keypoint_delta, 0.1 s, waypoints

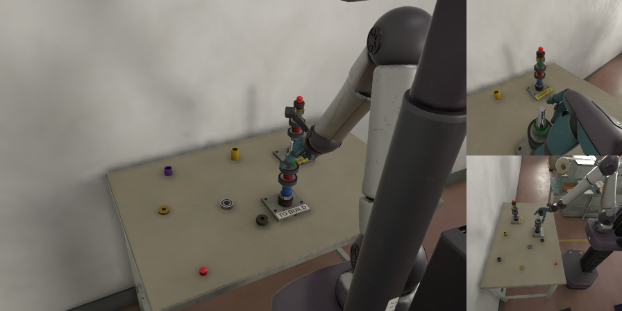R 177 652 943, -45 85 28, 53 0 85, 71, tips 15 -12 123, 15 106 124, 6 43 74, -10 40 66, -22 39 60. Camera 1605, 1 57 82, 100 -1 0

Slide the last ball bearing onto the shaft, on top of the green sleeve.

R522487486498500496503500503t500500501i500500500m500500499r500500500l500500500
